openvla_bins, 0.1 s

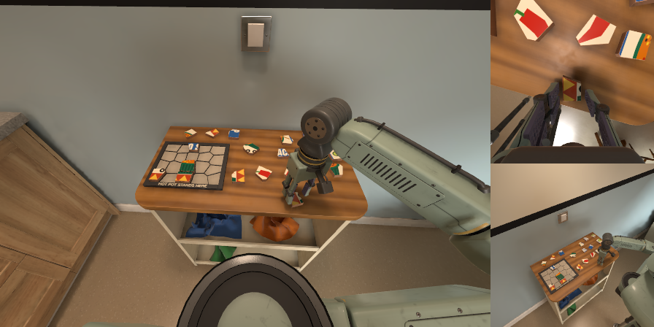R 149 83 527, -1 66 75, 97 -19 18, 45. Base. Camera 1341, 0 -66 -75

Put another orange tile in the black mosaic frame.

128 130 131 128 128 128 96 128 128 128
